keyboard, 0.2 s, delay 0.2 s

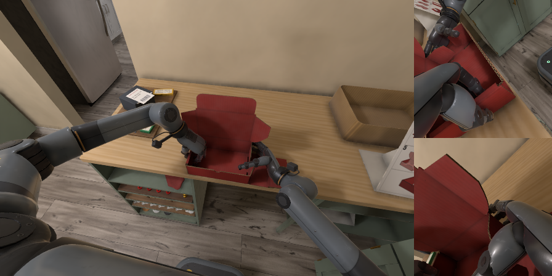R 139 542 381, -94 15 32, 34 18 92, 96, tips 17 -27 115, 31 121 114, 6 122 115, -19 121 112. L -54 575 376, -11 99 4, -97 -12 21, 4, tips 16 -32 124, 24 -53 123, 6 -53 123, -14 -42 54. Base. Head 12 50. Camera 1408, 0 77 64, 100 0 0

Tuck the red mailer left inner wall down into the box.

R> a1 f3 i2 l1 L> a1 r3 l2 z3 thumb -1 11 2 index 0 -3 1 middle 0 -4 1 ring 0 -1 -2
